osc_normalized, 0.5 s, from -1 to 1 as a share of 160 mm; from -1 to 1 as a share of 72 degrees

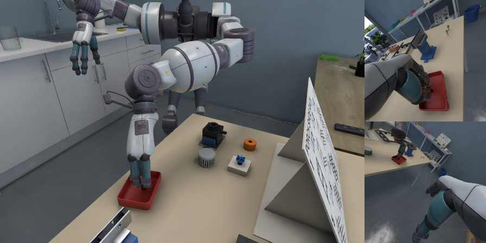R 594 -359 982, 0 0 -100, 100 0 0, 119, tips 21 -14 152, 30 130 154, 6 130 155. L 1031 -33 811, 0 1 -100, -97 -26 -1, 19, tips 22 -37 153, 33 -77 155, 9 -76 155. Base. Camera 1468 123 1240, -86 -9 -50, -11 99 0

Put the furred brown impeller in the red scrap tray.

[0.000, 0.000, 0.000, 0.000, 0.000, 0.000, -1.00, 0.000, 0.000, 0.000, 0.000, 0.000, 0.000, 0.000, 0.000, 0.000, -0.135, 0.262, 0.276, 0.000, 0.000, 0.000, 0.34, 0.002, 0.057, 0.000, 0.001, -0.074, 0.002, 0.002, -0.075, 0.000, 0.000, 0.000, 0.000]
